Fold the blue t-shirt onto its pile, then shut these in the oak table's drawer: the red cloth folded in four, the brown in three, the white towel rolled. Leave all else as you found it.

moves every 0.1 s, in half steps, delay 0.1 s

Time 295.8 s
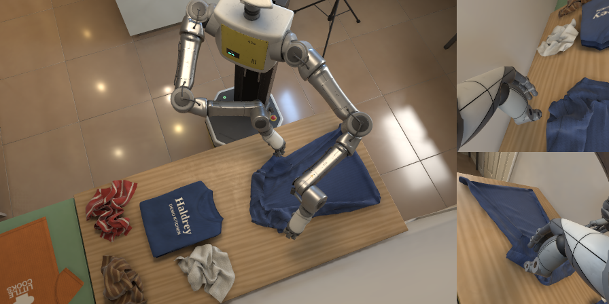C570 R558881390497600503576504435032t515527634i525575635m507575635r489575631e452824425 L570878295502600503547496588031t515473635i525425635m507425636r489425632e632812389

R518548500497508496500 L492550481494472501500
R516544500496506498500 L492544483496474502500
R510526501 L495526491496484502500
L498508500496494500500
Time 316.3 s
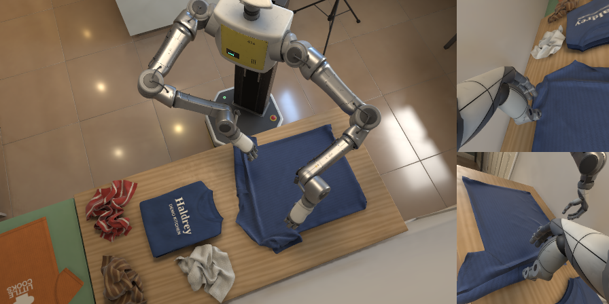C570 R523874383500600500579500439064t512511635i525591636m506591636r489592632e423802431 L573872308504600504557495582030t515473634i525426635m507426636r489426632e641806395

R527526489498522500500t498489499i500511500m500511500r500511500 L533528574500490502500
R526524487498522500500t498489500i500511500m500511500r500511500e535540490 L533528576500492502500
R526524487498522500500t498489499m500511500r500510500e537536490 L531528574500492502500
R526526487500524500500i500506499r500507499 L531528574498492500500
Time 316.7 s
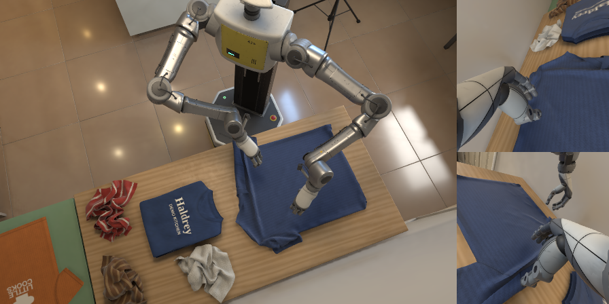C570 R529880380500600500567500426093t510497634i525607636m507605636r489606632e430812429 L580879324502600503551496586030t515473634i525426635m507426636r489426632e651802406

R526526487500524500500 L531528574498490500500
R526526487498522500500 L533528574500490502500
R525526489498522500500 L533528574500492502500
R525526489498522500500 L531528574500492502500
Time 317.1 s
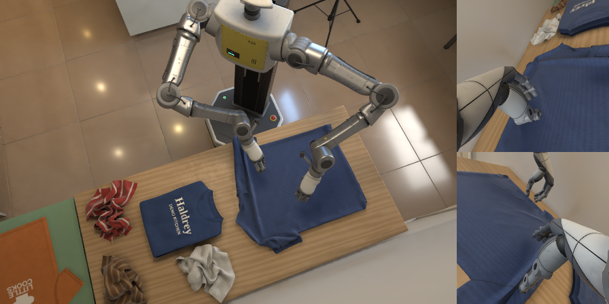C570 R535886376500600501553500415104t509490633i525612635m507613636r489613631e438820427 L587885339501600501544498590030t515473634i525426635m507426636r489426632e659798416

R526524487498522502500 L531528574500492502500
R526524487498522502500 L533528574500492500500
R525526489498520500500 L530530570500492500500
R513532491498512500500 L521538547500494502500
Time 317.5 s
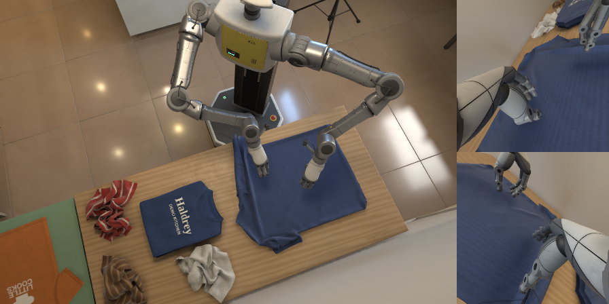C570 R541892373500600500538500407104t509490633i525612635m507613636r489613631e448828427 L595891355501600500538500592030t515473634i525426635m507426636r489426632e664794425

R499540494e518520504 L511546524500498500500
R493542495e506506503 L505548513e503550506
R490542497e507522509 L503546510e501548506
R492540497 L503546512e501548508
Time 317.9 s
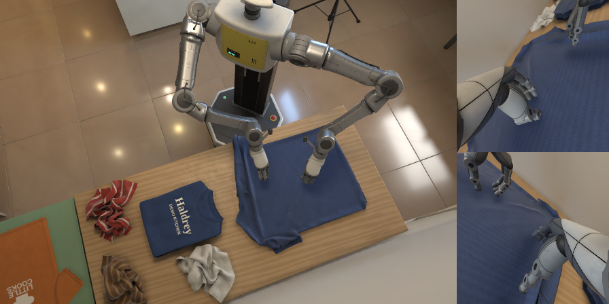C570 R543901371500600500533500405104t509490633i525612635m507613636r489613631e452832428 L598901362500600500536500593030t515473634i525426635m507426636r489426632e666802430

R494536499 L503542512
R496520500 L503524508
R498506500 L502506504
hold
